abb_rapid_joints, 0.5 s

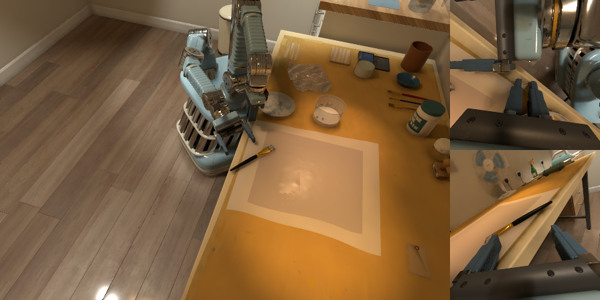R joints -53 90 62 37 113 -11 14, 297 615 755, 4 99 -14, 96 -8 -25, 94. L joints 85 -22 19 101 -1 80 98, 195 524 773, 1 1 -100, -28 -96 -2, 15. Torso joints 230. Camera 734 1226 1580, -35 -56 -75, -88 47 5
T_ROB_R: MoveAbsJ [-53.3,89.9,61.7,37.5,112.8,-11.0,14.1], vmax, fine, tool0;
T_ROB_R: g_MoveTo 94.0;
T_ROB_L: MoveAbsJ [85.3,-21.7,19.2,101.5,-0.8,79.6,97.8], vmax, fine, tool0;
T_ROB_L: g_MoveTo 14.9;
Set_torso [229.8];

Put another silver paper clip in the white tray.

T_ROB_R: MoveAbsJ [-53.5,90.1,61.5,37.3,112.6,-11.9,13.3], vmax, fine, tool0;
T_ROB_L: MoveAbsJ [87.4,-21.8,21.2,102.4,0.0,77.0,107.4], vmax, fine, tool0;
T_ROB_L: g_MoveTo 40.0;
